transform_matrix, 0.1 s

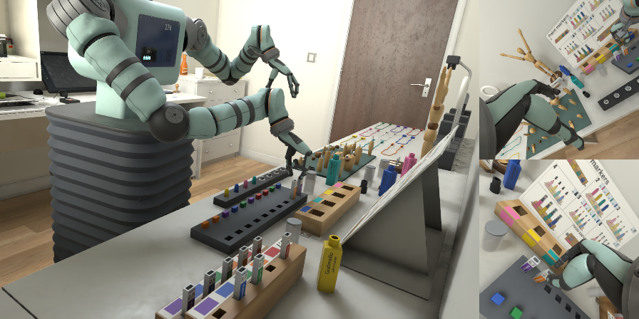R 522 39 92, 0 0 -100, 98 -18 0, 8, tips 13 25 104, 13 54 105, 5 36 62. L 359 332 266, 0 0 -100, -100 0 0, 81, tips 13 10 103, 18 -89 104, 3 -90 105. Base. Camera 722 -863 396, -36 89 -29, 91 40 10
right matrix: 0.179 0.984 -0.002 0.522 0.984 -0.179 0.001 0.039 0.001 -0.002 -1.000 0.092; gripper: 0.008; thumb: 0.013 0.025 0.104; index: 0.013 0.054 0.105; middle: 0.005 0.036 0.062
left matrix: 0.000 -1.000 0.000 0.359 -1.000 0.000 -0.003 0.332 0.003 0.000 -1.000 0.266; gripper: 0.081; thumb: 0.013 0.010 0.103; index: 0.018 -0.089 0.104; middle: 0.003 -0.090 0.105
base: 0.000 0.000 0.000

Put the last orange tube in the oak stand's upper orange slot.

right matrix: 0.179 0.984 -0.003 0.522 0.984 -0.179 0.001 0.039 0.000 -0.003 -1.000 0.088
left matrix: 0.000 -1.000 0.000 0.359 -1.000 0.000 -0.004 0.332 0.004 0.000 -1.000 0.266
